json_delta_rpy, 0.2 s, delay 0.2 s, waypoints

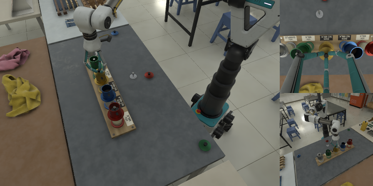R 643 -460 175, 0 0 -100, 81 59 0, 16, tips 0 -15 199, 12 7 200, -12 7 200. Base. Camera 998 184 860, -44 -44 -78, -69 73 -2

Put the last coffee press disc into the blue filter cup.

{"arm": {"position": {"x": -14.1, "y": 0.4, "z": 20.0}, "grip": 0.22, "thumb": {"thumb_x": 0.0, "thumb_y": -11.4, "thumb_z": 0.0}, "index": {"index_x": 11.3, "index_y": 6.7, "index_z": -0.3}, "middle": {"middle_x": -10.3, "middle_y": 5.8, "middle_z": -0.2}}, "base": {"forward": -0.2, "left": -0.5, "turn_left": 0.0}}
